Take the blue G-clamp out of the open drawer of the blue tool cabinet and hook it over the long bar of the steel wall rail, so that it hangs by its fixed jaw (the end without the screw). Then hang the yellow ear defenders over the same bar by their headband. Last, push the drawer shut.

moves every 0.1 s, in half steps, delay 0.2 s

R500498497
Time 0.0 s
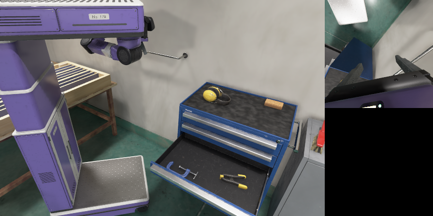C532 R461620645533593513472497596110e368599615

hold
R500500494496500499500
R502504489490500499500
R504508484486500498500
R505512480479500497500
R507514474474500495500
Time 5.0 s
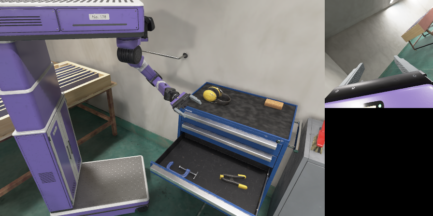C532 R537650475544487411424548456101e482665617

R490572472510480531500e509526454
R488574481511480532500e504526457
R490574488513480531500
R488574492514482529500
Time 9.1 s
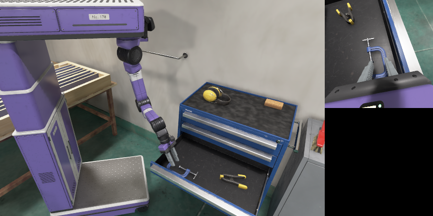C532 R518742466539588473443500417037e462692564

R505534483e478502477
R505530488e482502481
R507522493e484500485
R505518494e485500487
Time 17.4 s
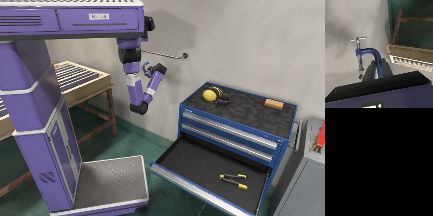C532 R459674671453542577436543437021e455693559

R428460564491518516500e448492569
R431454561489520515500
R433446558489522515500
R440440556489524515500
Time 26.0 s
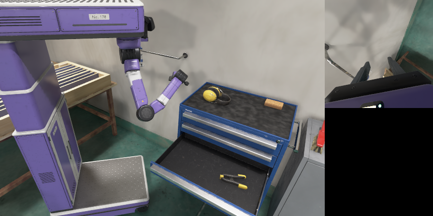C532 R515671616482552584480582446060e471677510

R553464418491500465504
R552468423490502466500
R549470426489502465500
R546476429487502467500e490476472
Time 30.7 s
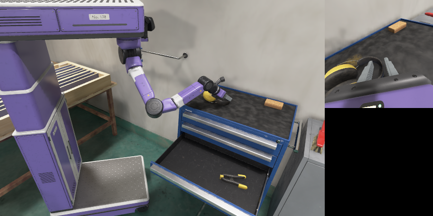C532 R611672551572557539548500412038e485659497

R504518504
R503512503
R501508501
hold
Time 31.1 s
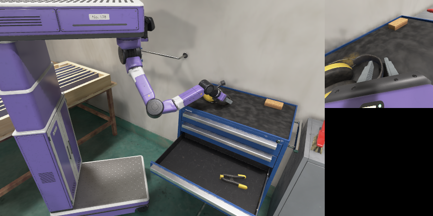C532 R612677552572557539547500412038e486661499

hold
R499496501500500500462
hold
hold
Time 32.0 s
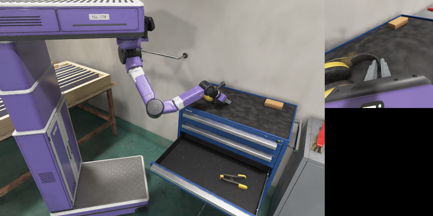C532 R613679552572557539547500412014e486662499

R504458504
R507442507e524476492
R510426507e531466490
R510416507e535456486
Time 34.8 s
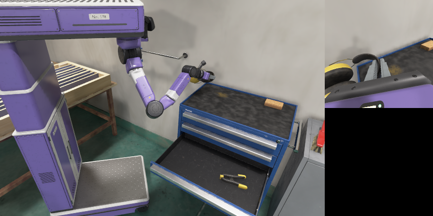C532 R589651595574537556562492422013e485668507

R446528583482498475500e454558574
R450532579478500477500
R457532571474502479500
R459532563471504481500
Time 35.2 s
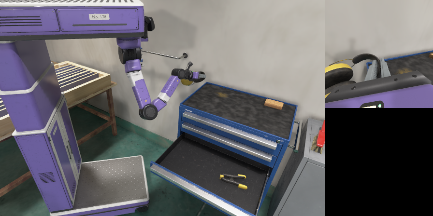C532 R578656611578529555562474426013e474681521

R459528554471506484500
R457524547471506484500
R455518540470508483500
R453512533470510483500
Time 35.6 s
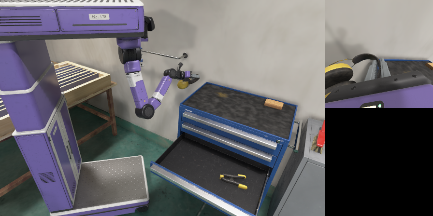C532 R567664627585527545552446434013e468688534

R449504529471510484500
R443494527472512486500
R433482523471514484500
R423472522472514483500
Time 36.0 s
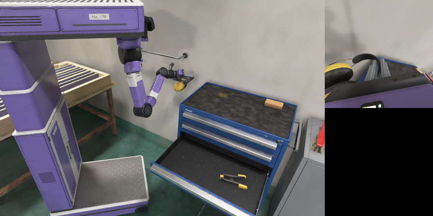C532 R557667634591524533539425446013e464691543

R415462522474514484500
R409454523475514486500
R408448521478512488500
R408444521480508490500
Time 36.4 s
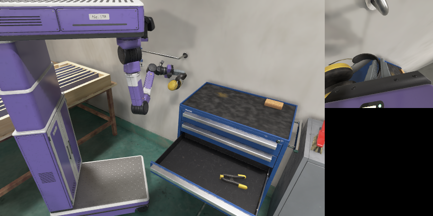C532 R539660639597518519524411461013e458693554

R410442518481508491500
R412438517483508489500
R416432515483506489500e433490558
R419428515483504489500e429484554
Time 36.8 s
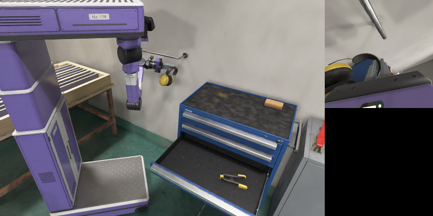C532 R521650643599513511516405473013e446693569

R421424512485504489500e429480551
R424418512487504488500e433478550
R431412513488504486500e433476550
R438406511489502485500e438472547
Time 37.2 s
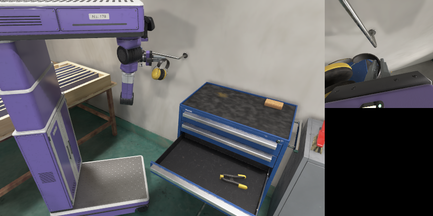C532 R501633647600505506506401487013e431690581

R448400515494500483500e444468544
R459394522496498480500e452466543
R476392532499494480500e464468546
R496394543503488479500e478470548
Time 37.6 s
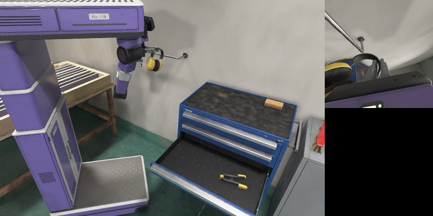C532 R488612651600494505495400494013e417683593

R518402554509484478500e494474548
R533412562513480480500e508478545
R545426563515478481500e520484540
R549442559516478485500e526490534
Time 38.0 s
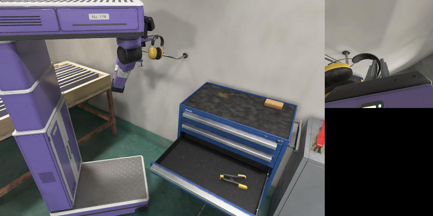C532 R489590661597479513481403489013e411675604

R545462549515480489500e527496524
R536476535511484491500e525502514
R526490521508490494500e520506505
R518498513506494497500e514506499
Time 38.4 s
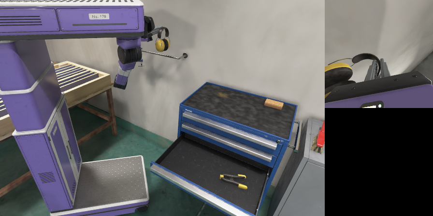C532 R497580673592468522474407476012e415671613

R507500507e507504498
Re503504497
hold
R500496497499500499500
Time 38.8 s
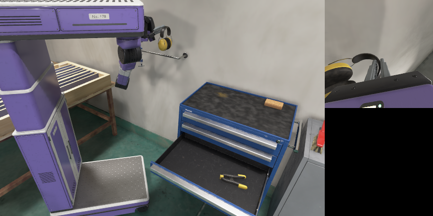C532 R501579677590465526472409470012e418672614

hold
hold
R500498497501500499500
hold
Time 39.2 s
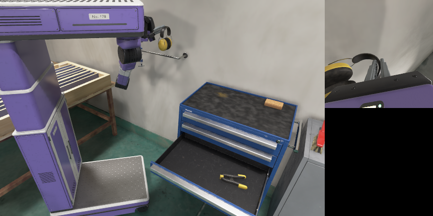C532 R501579677590465526472408471012e419672614

hold
R501500496
R501508496
R501518496500502497500
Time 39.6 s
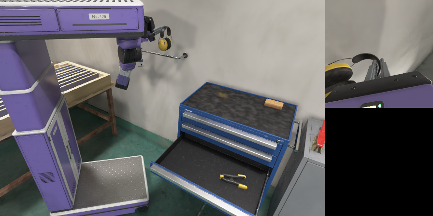C532 R501579677590464526472409471012e419672613

R501524496
R503528497
R501532496499502499500
R501534496
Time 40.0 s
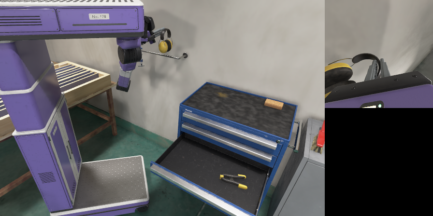C532 R502584676589463525470409471012e421675610

R501538496e509520473
R500542497e509520470
R500546497
R501548499
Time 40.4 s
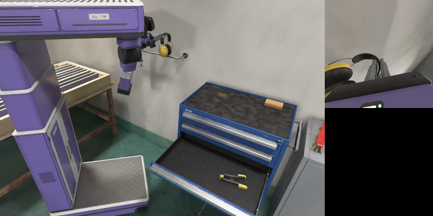C532 R502592676589463525470409472012e424680604

R501550499
R500550497
R500550497
R500550497
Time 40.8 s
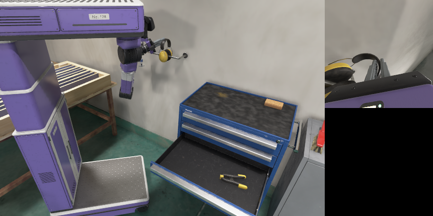C532 R502605676589463525470409472012e428685597

R500548497501502499500
R500548494504502498500
R495546490508500494500
R492544485512500492500
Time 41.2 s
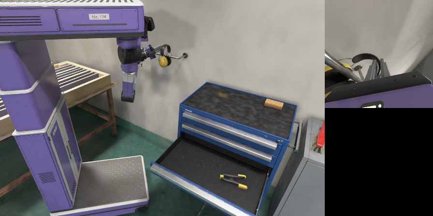C532 R502616676589462524469409472012e432688589

R492544485514500491500
R492542485515500489500
R491536486512500490500
R494528489508500494500
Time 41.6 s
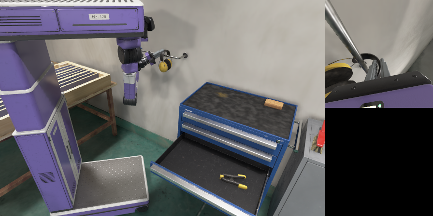C532 R501627673587455521464414464013e437691582

R498518493
R500510497
R500504500
hold
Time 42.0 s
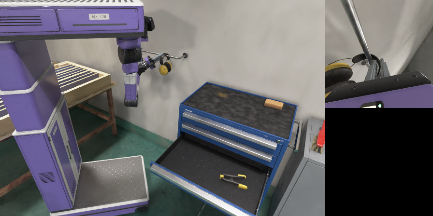C532 R499633672585451519461417459012e440692578

hold
hold
R500496497
hold
R501496496
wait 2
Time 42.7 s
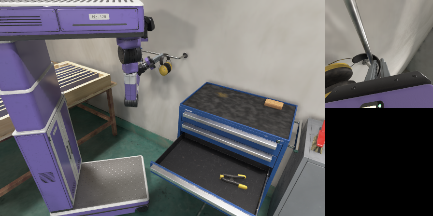C532 R499634672585451519461417459012e440692578

R500496497
hold
R500496497500500500516
hold
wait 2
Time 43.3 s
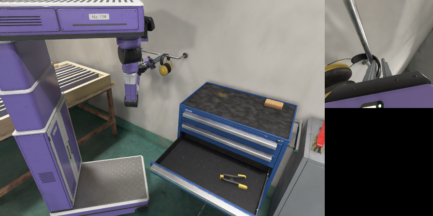C532 R500634672585451519461417460028e440692577

R499498499
R494500497
R489502498
R477508498
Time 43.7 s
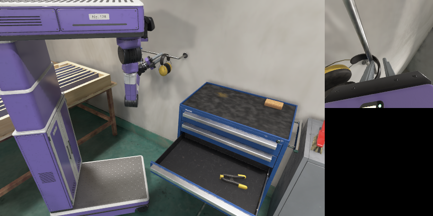C532 R499634672585451519461417459028e440692577

R467512500
R457516499
R452518499
R455516499
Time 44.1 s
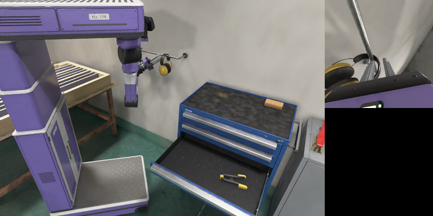C532 R494636672585451519461417459028e440692577

R463514499
R474508498
R486502498
R494500497
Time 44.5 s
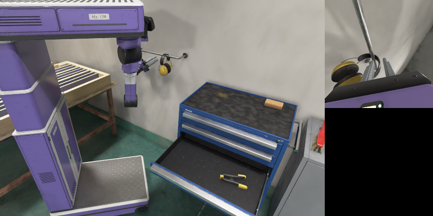C532 R485640672585451519461417459028e438692576

hold
hold
hold
hold
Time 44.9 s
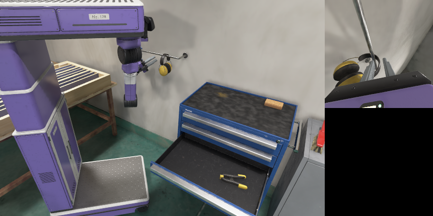C532 R483641672585451519461417459028e438692577

R498504496
R495512493499500504500
R491526489495496509500
R488540484491494513497
R483554477485492516500
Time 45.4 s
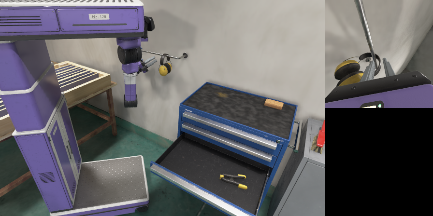C532 R483642671585451519461417460028e438692576

R480566468482492519500
R481576458480490522500
R484582450478488524500e558502437
R485584440477486522500e572496433
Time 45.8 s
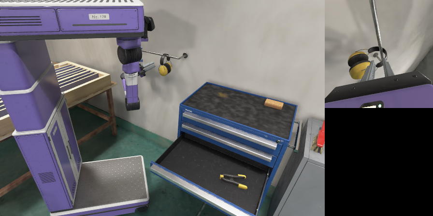C532 R480654666589465529475409467025e443694567

R488580433475486521500
R492576425477486519497
R494572421478486518500
R496566418477488517500e572472433
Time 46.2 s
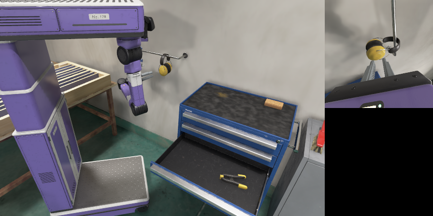C532 R476670656590483541491402480025e458693552

R498562417477488517500e563468431
R498560414478488515500e544464419
R496560410478488515497e533460414
R493558410477490514500e533454419
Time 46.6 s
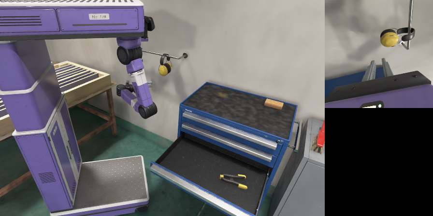C532 R475686638585503552505400498022e474687536

R493554410478490512500e523450415
R493554410478490512500
R492554408479490511500
R489552408478490509500
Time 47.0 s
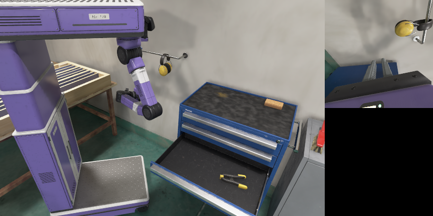C532 R474701616578523559516403518019e481676517

R487552407479492508497e534450460
R487550407479492508500e533454470
R487550407479490505496e528456472
R484550407479490505500e523462475
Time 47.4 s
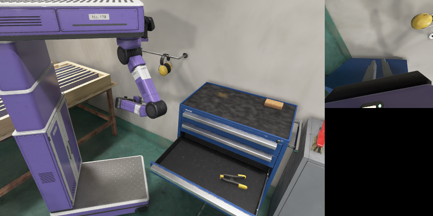C532 R471713596571539559521409535019e489665505

R484548407480490504500e516466479
R483546406480492504500e512472481
R482546405482492502500e506476481
R482544405482492502500e501480482
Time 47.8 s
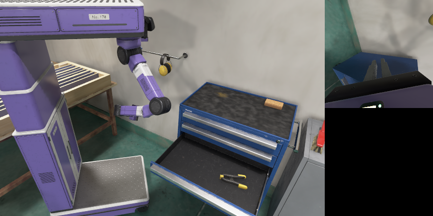C532 R468724575564550558521416550015e494656500

R482540405480492501497e496482483
R480536403482492499500e491488483
R481534402483492498500e486490482
R481532402481494497500e481492480
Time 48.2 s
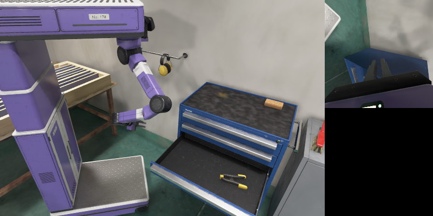C532 R465733556560558555518423561015e494651496

R480528400481496497500e475492477
R480524398480496495500e471494476
R481522396481496494497e469494474
R480518398481496494500e463494475
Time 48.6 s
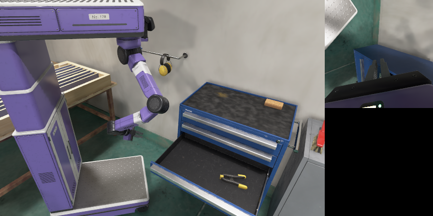C532 R460742532559564550513432572012e490650492

R480516398480496492500e461494475
R481514396480498492500
R484512396480498492500
R487510396481496491500
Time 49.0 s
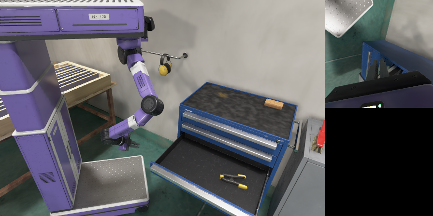C532 R456746508561567543506442581009e482649486

R488508394481496491503
R494504394480496490503
R499504394478496491503
R508502393478496491495
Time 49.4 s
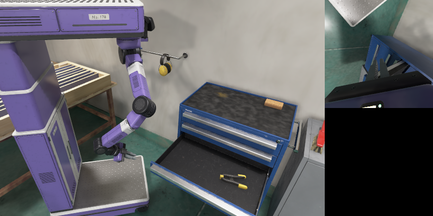C532 R453749485564568535500454589009e471647480

R518500394478494488500
R534500401478494488500
R547498407478494488500
R561496415480494490500
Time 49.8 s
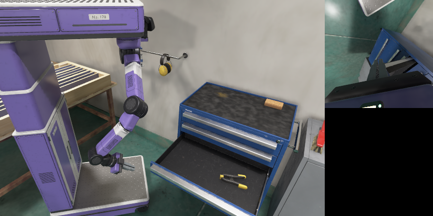C532 R454750464568568529494466594004e460646477

R574494424481494488495
R586492435482492487500
R591490448482494487500
R589490459485496487500
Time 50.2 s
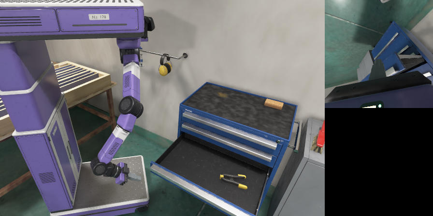C532 R467749442573565523485483597000e455646476

R583490468488496489500
R568488479490496491500
R555488485494498492500
R535492491497498494500
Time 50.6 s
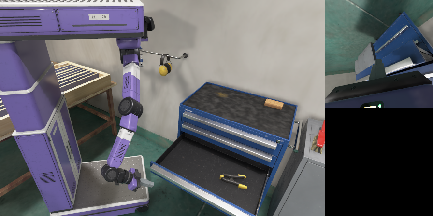C532 R486747433577560520479495598000e455648478

R521494495497500497500
R510496498497500497500
R503498500499500499500
R499498501
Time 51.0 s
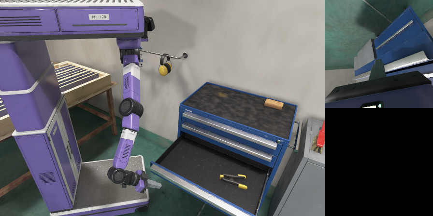C532 R495746430580557520477499597000e455649478

hold
hold
hold
hold
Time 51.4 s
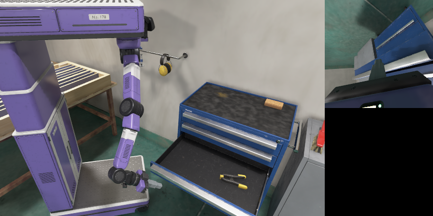C532 R496746430580557519477500597000e455650479

R499498504
hold
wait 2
R502498504
R505496510
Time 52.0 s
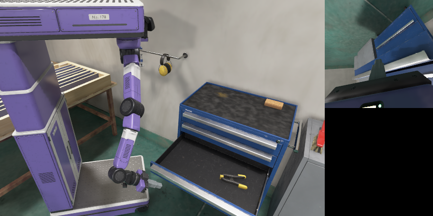C532 R496746430580557519477500597000e456649478

R511494515
R516494520
R520494526
R523492532
